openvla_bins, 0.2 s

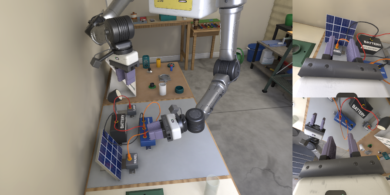R -72 -69 692, 6 82 57, -75 -34 57, 32. L 20 130 737, -97 24 -1, -15 -56 82, 32. Base. Camera 697, -6 -82 -57

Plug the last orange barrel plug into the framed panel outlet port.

done
